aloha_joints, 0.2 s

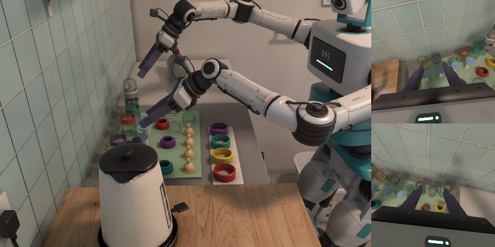R joints 110 33 -99 71 -102 69 46, 714 -245 233, 63 -6 -78, -9 -100 0, 69. L joints 83 20 -73 79 -133 60 43, 717 25 175, 75 -27 -60, -34 -94 0, 63. Torso joints 326. Base. Camera 738 1024 679, -12 -87 -47, -99 16 -4
[1.448, 0.352, -1.282, 1.380, -2.322, 1.055, 0.744, 0.49, 1.918, 0.584, -1.721, 1.243, -1.788, 1.207, 0.801, 0.54, 0.326, 0.000, 0.000, 0.000]

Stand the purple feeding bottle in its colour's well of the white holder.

[1.435, 0.205, -1.290, 1.111, -2.366, 0.906, 0.688, 0.43, 1.858, 0.525, -1.755, 1.125, -1.819, 1.135, 0.816, 0.41, 0.326, 0.000, 0.000, 0.000]
